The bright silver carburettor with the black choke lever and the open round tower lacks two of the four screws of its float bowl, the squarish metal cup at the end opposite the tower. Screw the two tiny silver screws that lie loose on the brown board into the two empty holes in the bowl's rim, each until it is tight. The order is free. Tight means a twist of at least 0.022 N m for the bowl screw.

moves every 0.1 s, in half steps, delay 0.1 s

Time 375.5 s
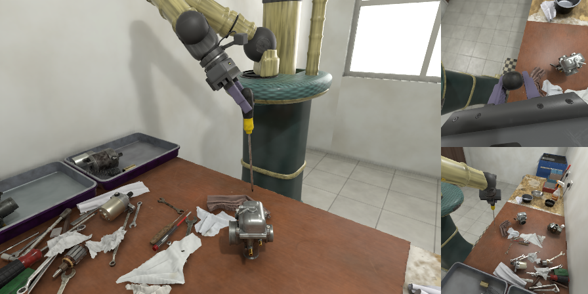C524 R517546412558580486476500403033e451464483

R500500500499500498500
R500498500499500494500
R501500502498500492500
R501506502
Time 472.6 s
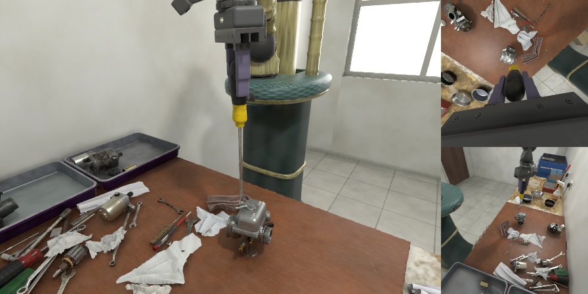C524 R507527367502600499479501598033e525438437

R494500501503574496500
R500500500502574499500
R498502501502574499500
R498500501502572499500
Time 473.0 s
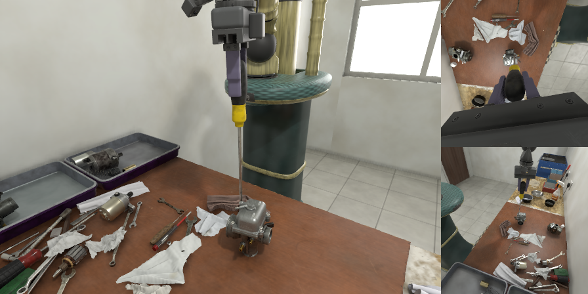C524 R506527367503600499535500594033e529438437

R498500501502572499500
R503500501503574501500
R504500500503574501500
R505500497503572501500
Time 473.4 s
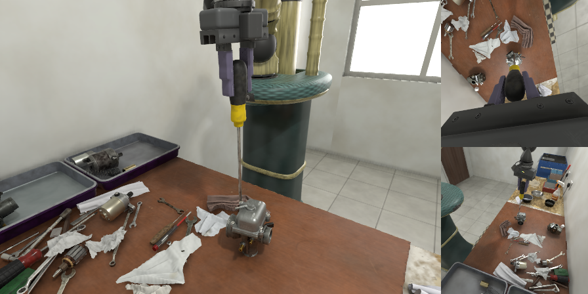C524 R506527367503600499580499560033e532439436

R502500499502574499500
R500500500502572499500
R499500498502564499500
R501500502500550500500
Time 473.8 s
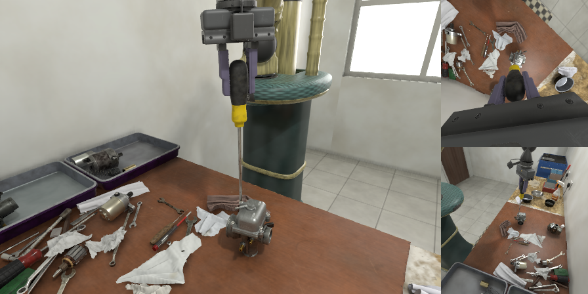C524 R507527367503600499599498510033e537441434

R501500502500528500500
hold
R498500501
R499500498
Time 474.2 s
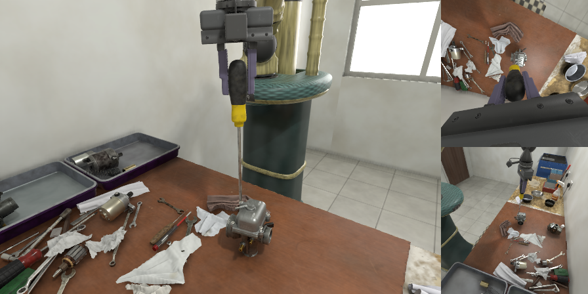C524 R507527367503600499600497492033e539441434

hold
R502500504498492501500
R501494502498472501500
R498492501498448501500
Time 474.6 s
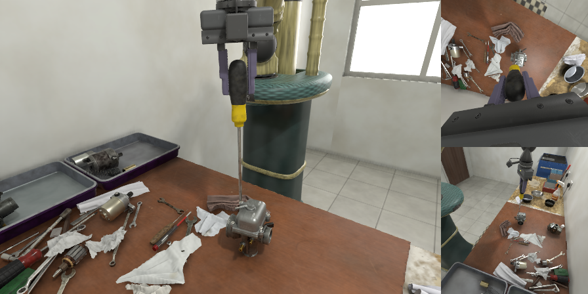C524 R507527367502600499600498498033e538441434

R498494501498422501500
R497496499498404501500
R497496499498394501500
R497498504496394502500
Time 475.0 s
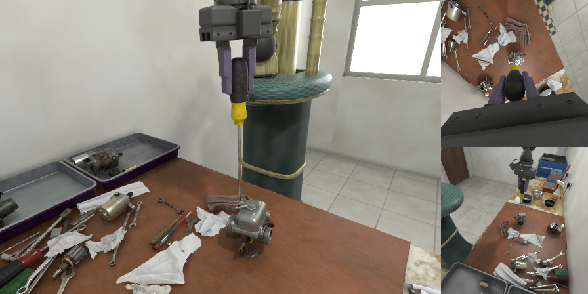C524 R506526367502600499582499557033e534439435

R500498504496394502500
R499498498498394501500
R498498496498392501500
R499500498498392501500
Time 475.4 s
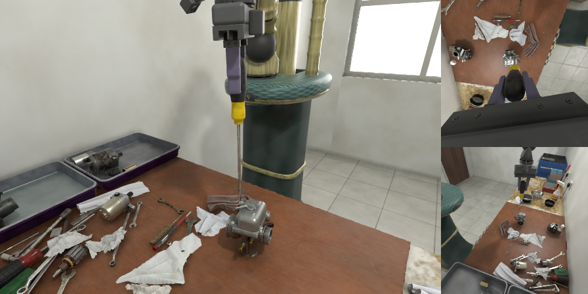C524 R506526367502600499515500599033e528438437

R502498504496394502500
R506496504496394502500
R502498504496394502500
R495500498498394501500
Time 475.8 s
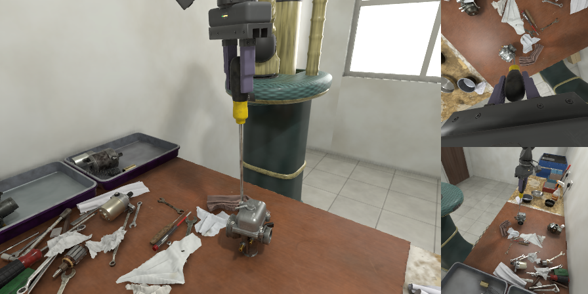C524 R507525367502600499438502578033e523437439

R493500499498394501500
R497498499498394501500
R502498504496394502500
R501500502496392502500
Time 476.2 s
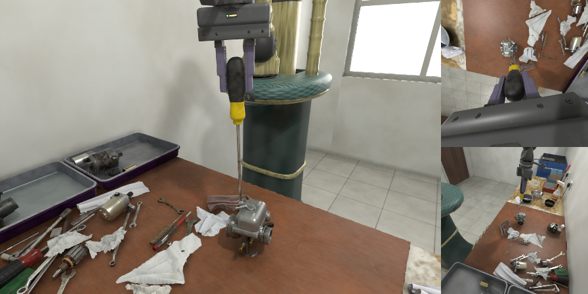C524 R506526367503600499400503509033e516438440

R502498504496394502500
R505498497499392503500
R505498502497394504500
R502498504496394502500
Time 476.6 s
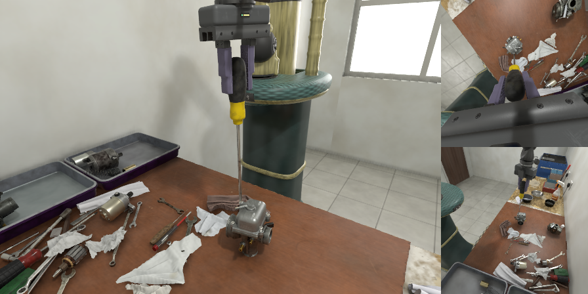C524 R506526367502600499425501434033e511438441

R502498504496392502500
R498500496498392501500
R501500497498394501500
R504498498498394501500
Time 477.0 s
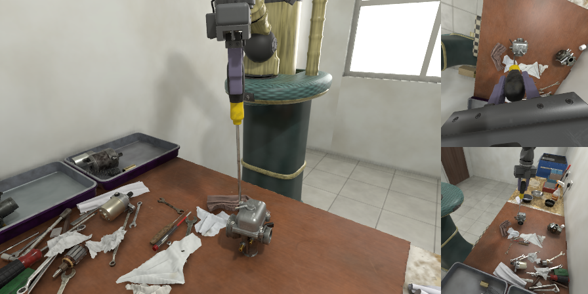C524 R506526367502600499487499401033e504440442

R502498504496394502500
R501500502496394502500
R502500504496394502500
R500498500498400501500
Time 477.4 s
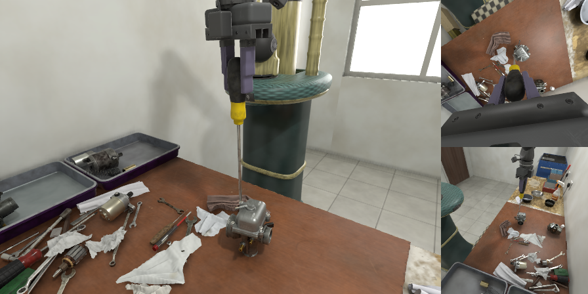C524 R507526367502600499570497429033e498442442

R498498501498420501500
R498500501498446501500
R499498498500472500500
R502498499500492500500
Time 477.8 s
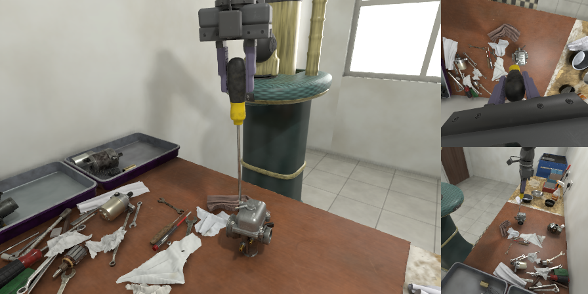C524 R506526367503600499597497474033e493445442

R504500503
hold
R498496501
R495500498
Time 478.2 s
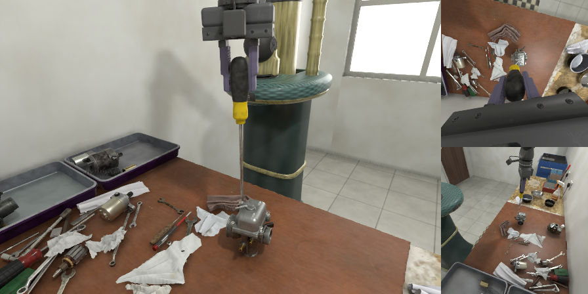C524 R507526368502600499597497476033e493445442

R496502497
R499502498500504500500
R501504502500518500500
R502504504500536500500
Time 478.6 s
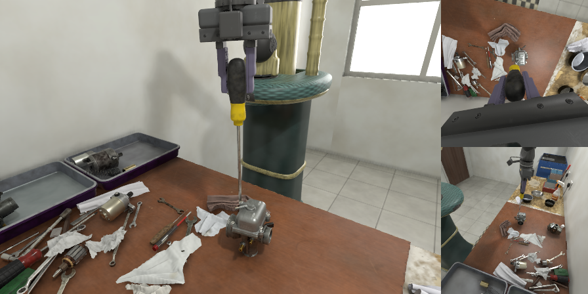C524 R506526367503600499596497472033e493445442

R503502501502554499500
R503500501502568499500
R504502500502572499500
R502502499502574499500
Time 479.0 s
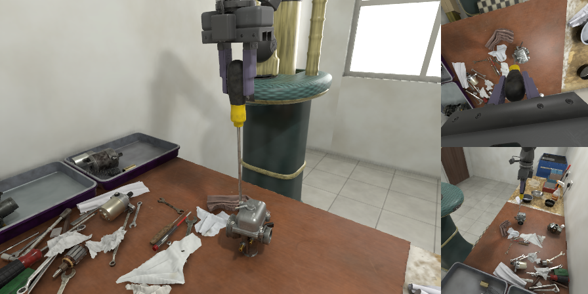C524 R506527367503600499575498434033e496444442

R501500497502574499500
R500500500502574499500
R500500500502570499500
R501500502500552500500
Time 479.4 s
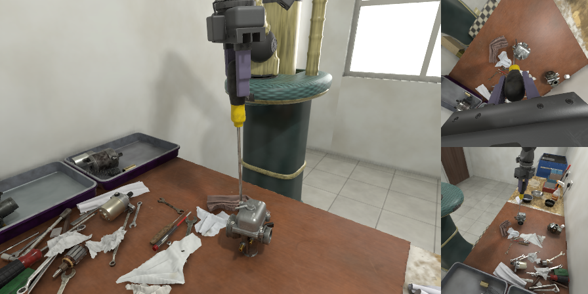C524 R506527367503600499528498404033e501442442

R504500500501534502500
R501500502500526500500
R498500496502524499500
R498500496502524499500
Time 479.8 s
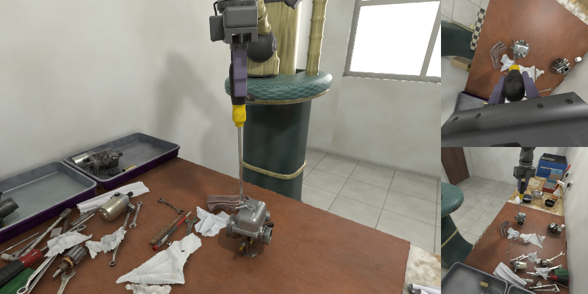C524 R507527367502600499501499400033e504440442

R500500500500524500500
R502500504498526501500
R501500502500540500500
R497500499502560499500
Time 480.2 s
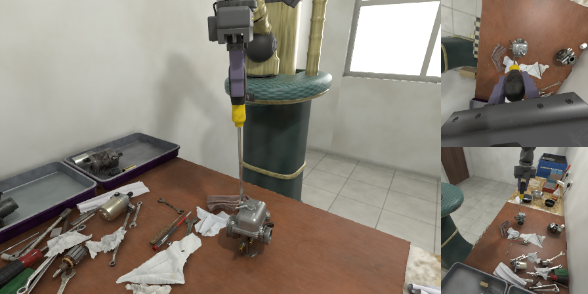C524 R507527367503600499480499402033e505440441

R500500500502572499500
R502500499502574499500
R499500498502574499500
R497500499502574499500
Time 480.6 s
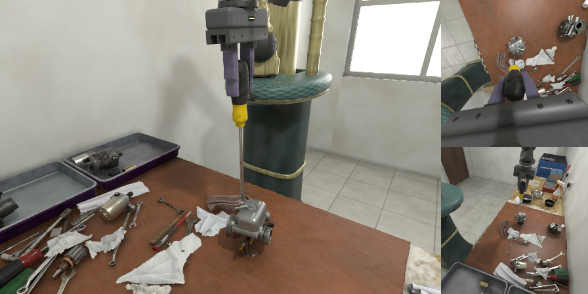C524 R507527367503600499433501426033e509439440

R497500504500574500500
R497500504500572500500
R496500500502572499500
R500500500502574499500
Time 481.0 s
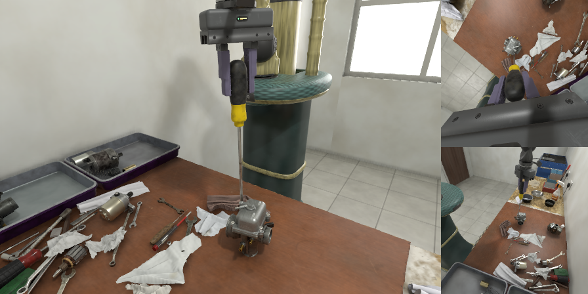C524 R506527367503600498404502473033e513438440

R504500498503574501500
R504500498503572501500
R498500501502574499500
R500500504500574500500
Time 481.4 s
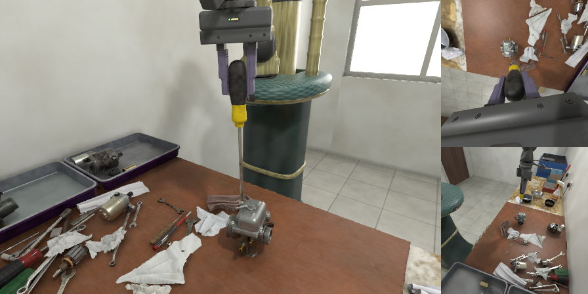C524 R506527367503600499404503529033e517438439

R500500500503574501500
R504500500503572501500
R498500501502572499500
R498500501502574499500
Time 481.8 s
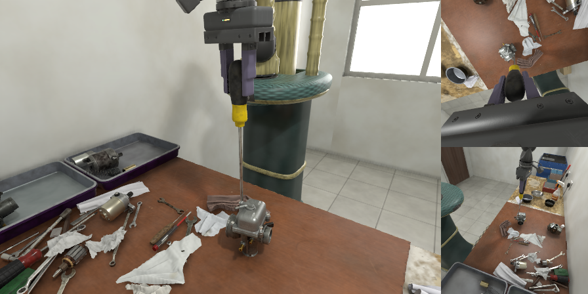C524 R507527367502600499434503575033e521438439

R498500501502574499500
R502502499503574501500
R502502499503574501500
R498500501502574499500
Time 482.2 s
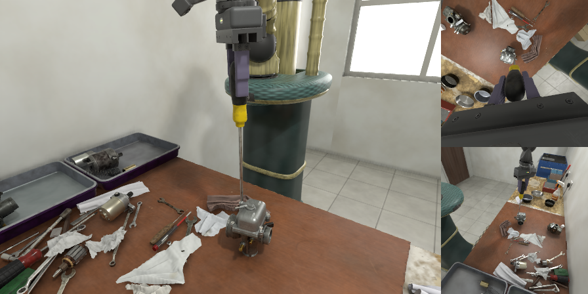C524 R507527367503600499485501599033e525438438

R502500504500572500500
R503500505500572500500
R501500502502574499500
R496500497504576498500
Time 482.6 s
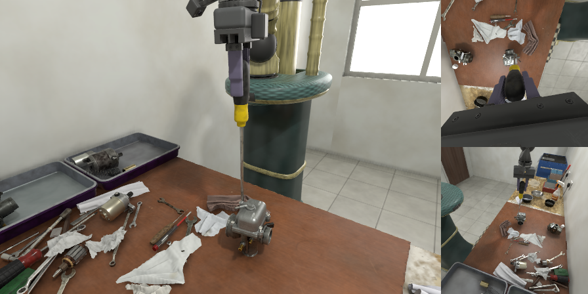C524 R507527368502600498540501592033e530438437

R495500498504574498500
R500500500503574501500
R500500500503574501500
R500500500503574501500
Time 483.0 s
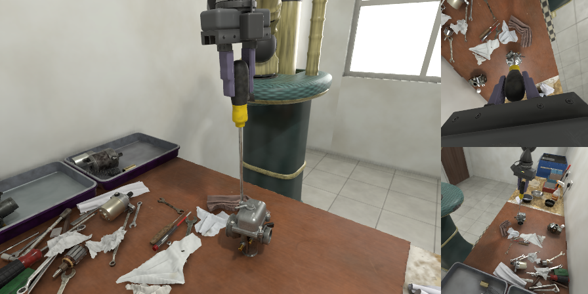C524 R507527367503600499583498556033e533439435

R500500500503574501500
R500500500503568501500
R500500504500560500500
R503500501501540502500
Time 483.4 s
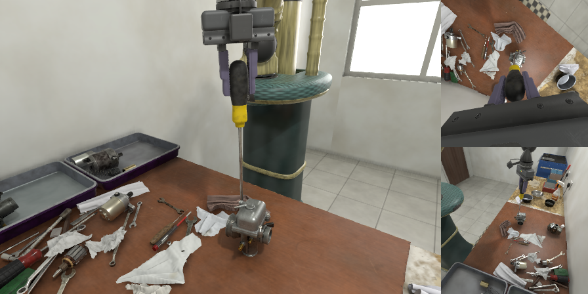C524 R507527367503600499600497505033e537441434

R503500501501516502500
hold
R496500502500500500500
R497500504
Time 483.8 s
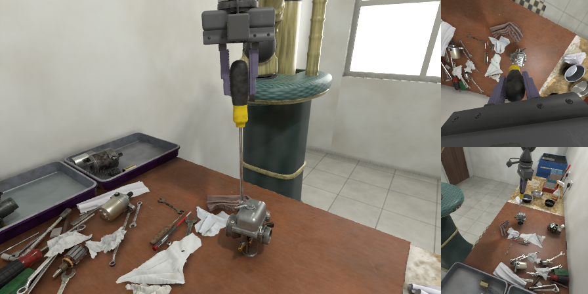C524 R507527367503600499600497493033e539441434

hold
R500500500
R500496500501484502500
R499492498501462502500
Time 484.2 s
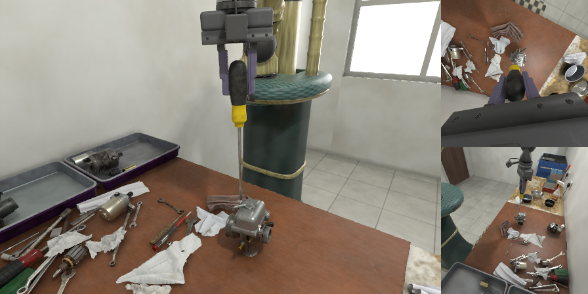C524 R507527368503600499600497494033e539441434

R498490501498432501500
R499494498498404501500
R499496503496392502500
R501498502496388502500
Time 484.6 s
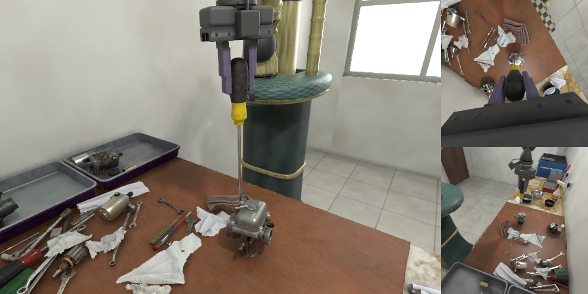C524 R506526367502600499586499551033e535440435

R500498500498386501500
R497498499498386501500
R497498499498386501500
R500498504496386502500
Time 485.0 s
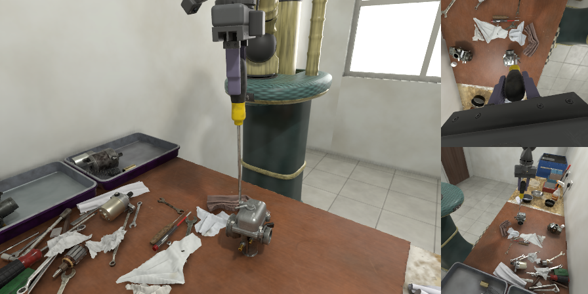C524 R506526367502600499517500599033e528438437

R504496505496386502500
R499498498498386501500
R493500499498388501500
R496500500498386501500
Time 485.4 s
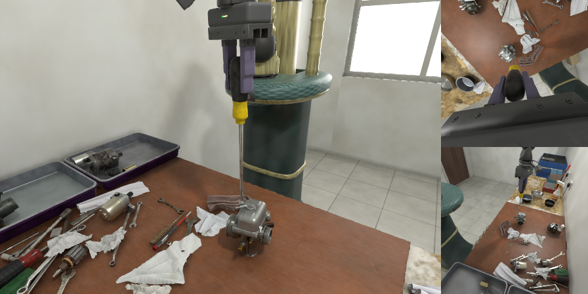C524 R506526367502600499436502577033e523437439

R500498504496386502500
R501498502496384502500
R499498498498386501500
R499500498498386501500
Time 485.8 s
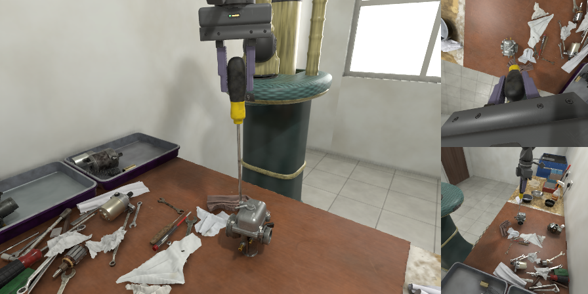C524 R506526367502600499400502500033e516437440

R502500504496386502500
R503498505496384502500
R501496502496386502500
R502500499496386502500
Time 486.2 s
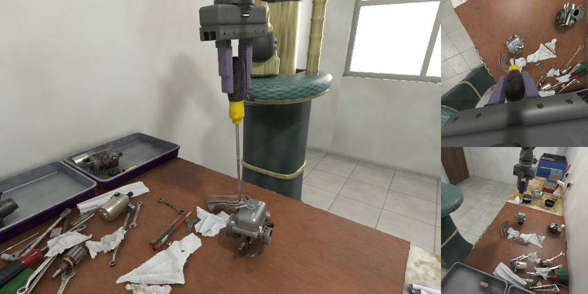C524 R506526368503600499436501423033e509438442

R503500501496386502500
R502498504496384502500
R505498502497384504500
R503500496499386503500
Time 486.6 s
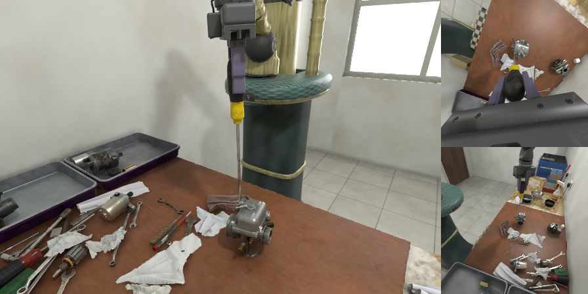C524 R506526368503600498517498402033e503440443

R499500498498386501500
R500498504496388502500
R498498505496402502500
R500498500498424501500
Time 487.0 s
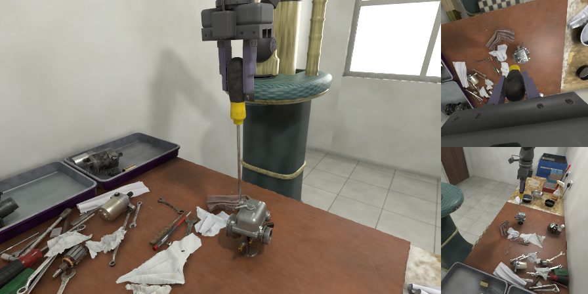C524 R506526368502600499586498448033e496443443

R499500498500454500500
R500500500500482500500
hold
hold
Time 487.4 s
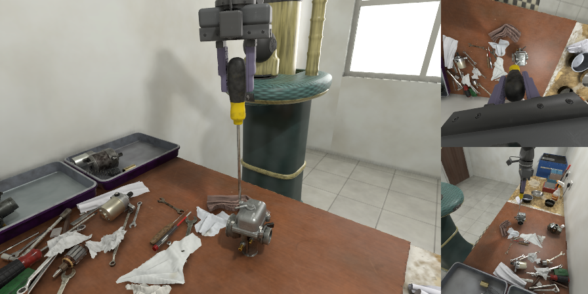C524 R506526368502600499597497475033e493445443

R500498500500500500500
R502500499
R505502496
R505504496500510500500
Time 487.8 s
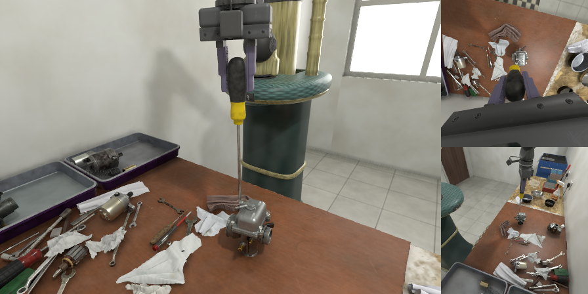C524 R506526368502600499597497475033e493445443

R505504502500524500500
R502502504500544500500
R497502499502562499500
R495502494504572498500
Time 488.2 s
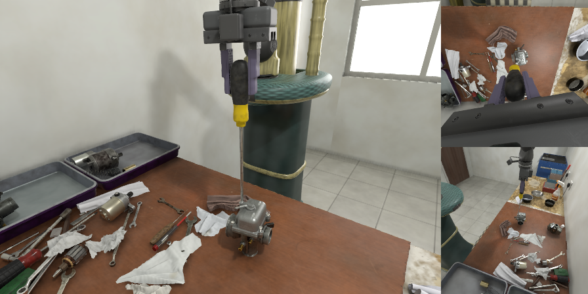C524 R507527367502600499588497452033e495444442

R497502499502574499500
R499502503500572500500
R497502504500572500500
R498500501502574499500
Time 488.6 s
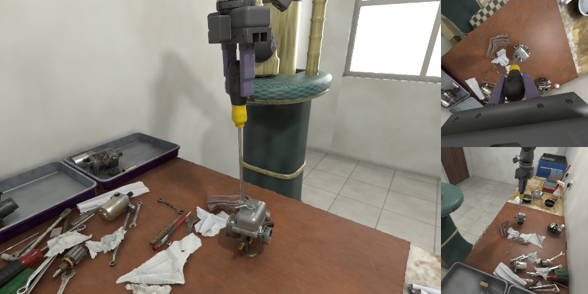C524 R507527367503600499555497416033e499442442

R502500499503574501500
R504500498503572501500
R499500503502574499500
R498500501502574499500
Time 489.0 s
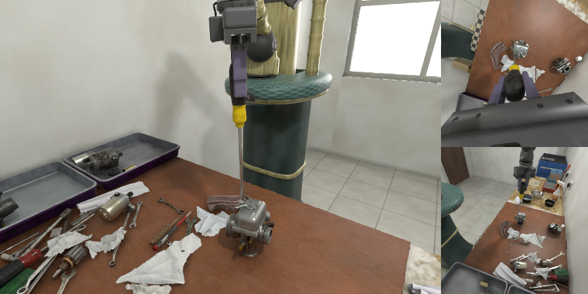C524 R507527367503600499495499400033e504440441

R499500503502574499500
R504500498503560501500
R502500499503540501500
R497500499502528499500
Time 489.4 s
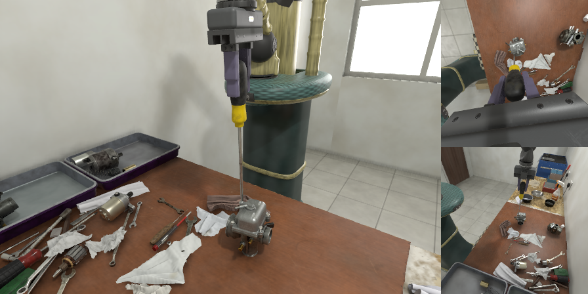C524 R507527367503600499448500414033e508439441

R499500503500524500500
R502500504500524500500
R505498502501524502500
R500498500502524499500
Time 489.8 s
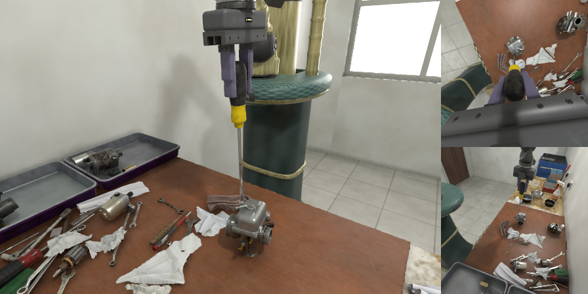C524 R507527367502600498433500426033e509439441

R502500499502534499500
R502500499502554499500
R502500499502568499500
R498500501501572497500
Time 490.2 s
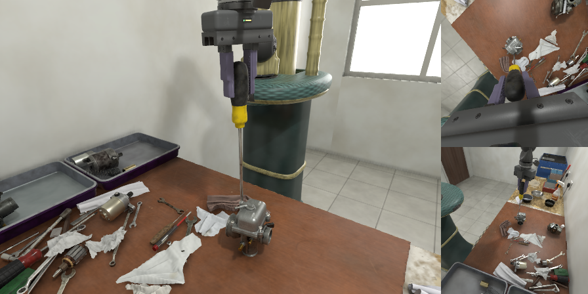C524 R507527367502600499412501453033e512438440

R496500502501572497500
R496500502501574497500
R497502499502574499500
R507500501501568502500
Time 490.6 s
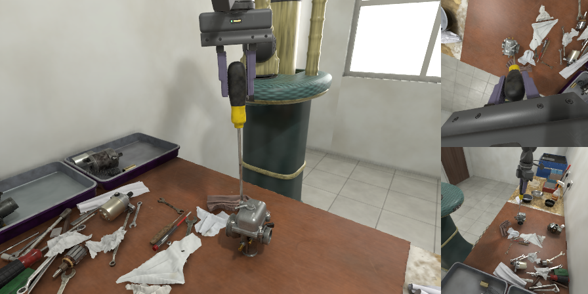C524 R506527367503600499400503507033e515438440

R505500502500550500500
R497500499501532497500
R495500498501524497500
R499500498500524500500
